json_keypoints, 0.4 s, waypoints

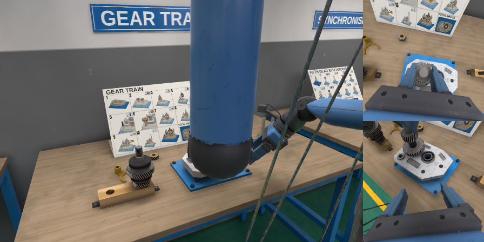R 337 -82 107, 45 46 -76, 71 -70 0, 85. L 455 56 151, 60 0 -80, 0 -100 0, 37. Base. Camera -225 417 493, 86 -37 -35, -40 -92 -1
{"right": {"points": [282.5, -137.1, 198.2, 299.8, -45.3, 106.5, 374.2, -118.9, 106.6]}, "left": {"points": [382.3, 56.5, 247.0, 454.8, 27.6, 151.4, 454.8, 85.1, 151.3]}, "base": [0.0, 0.0, 0.000]}

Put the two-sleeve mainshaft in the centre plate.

{"right": {"points": [282.5, -137.0, 198.5, 299.8, -45.2, 106.8, 374.2, -118.8, 106.8]}, "left": {"points": [352.6, 67.6, 286.0, 428.8, 35.9, 194.3, 421.3, 92.4, 186.5]}}
